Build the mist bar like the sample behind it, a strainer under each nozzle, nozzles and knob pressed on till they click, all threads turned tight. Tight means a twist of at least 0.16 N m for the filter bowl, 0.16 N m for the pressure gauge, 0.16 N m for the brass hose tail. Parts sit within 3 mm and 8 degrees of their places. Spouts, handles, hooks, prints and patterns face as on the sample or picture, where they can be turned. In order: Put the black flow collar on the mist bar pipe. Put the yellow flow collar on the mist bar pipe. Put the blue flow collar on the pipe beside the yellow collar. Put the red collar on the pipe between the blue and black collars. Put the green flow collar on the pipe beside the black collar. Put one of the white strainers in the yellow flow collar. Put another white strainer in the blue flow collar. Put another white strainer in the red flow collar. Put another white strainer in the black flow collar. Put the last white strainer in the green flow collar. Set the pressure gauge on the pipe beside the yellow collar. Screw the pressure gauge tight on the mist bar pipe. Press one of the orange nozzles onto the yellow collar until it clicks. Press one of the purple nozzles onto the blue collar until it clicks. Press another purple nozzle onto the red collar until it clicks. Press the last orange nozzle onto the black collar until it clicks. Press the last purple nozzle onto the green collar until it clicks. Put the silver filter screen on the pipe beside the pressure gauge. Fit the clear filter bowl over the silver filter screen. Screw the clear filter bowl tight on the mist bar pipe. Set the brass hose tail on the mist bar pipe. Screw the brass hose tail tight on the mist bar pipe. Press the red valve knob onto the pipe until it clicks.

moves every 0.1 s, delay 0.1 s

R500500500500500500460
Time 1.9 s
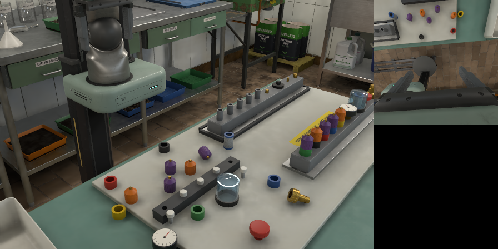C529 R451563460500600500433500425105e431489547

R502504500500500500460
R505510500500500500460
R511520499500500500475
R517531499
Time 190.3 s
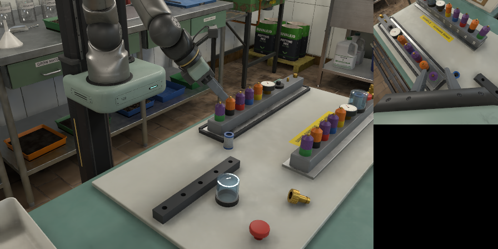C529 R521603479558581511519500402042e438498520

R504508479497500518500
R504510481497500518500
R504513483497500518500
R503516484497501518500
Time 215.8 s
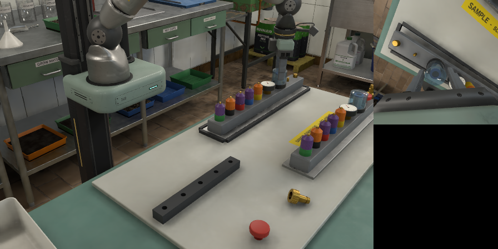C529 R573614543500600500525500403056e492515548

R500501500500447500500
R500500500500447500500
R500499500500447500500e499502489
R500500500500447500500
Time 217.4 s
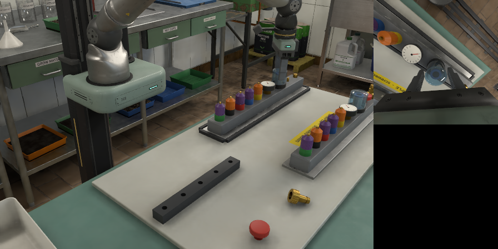C529 R573615543500600500495500600056e490523523

hold
R500500500
R500500500500501500460
R500500500500501500460
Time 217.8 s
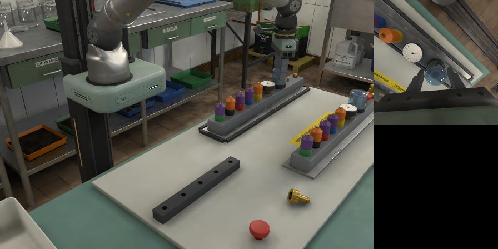C529 R573615543500600500494500600047e490523523

R500500500500500500460
R500500500500500500490
R500500500500512500490
R500500500500534500490
R500500500500549500500
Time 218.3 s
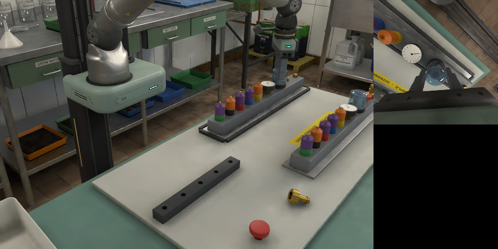C529 R573615543500600500519500598047e490522525

R500500500500553500500
R500500500500554500500
R500500500500554500500
R500500500500553500500
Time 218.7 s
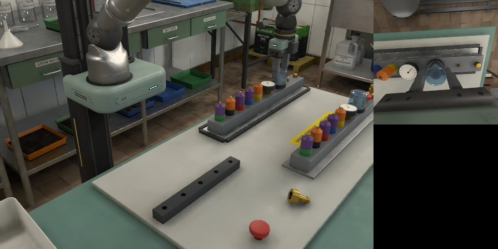C529 R573615543500600500579500562047e491519532

R500500499500553500500
R500500499500554500500
R500500499500554500500
R500500500500553500500
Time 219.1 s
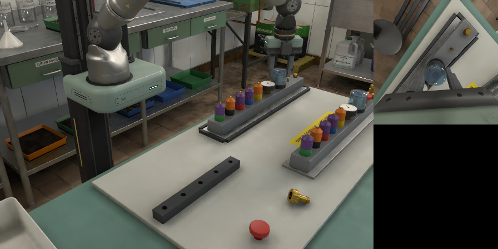C529 R573615543501600500599499484047e491516539

R500500500500554500500
R500500499500554501500
R500500499500553501500
R500500499500553501500
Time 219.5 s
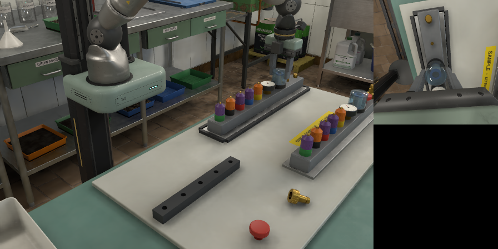C529 R573615543501600500547500412047e492515546

R500500500500554501500
R500500500500554501500
R500500500500553500500
R500500500500553500500
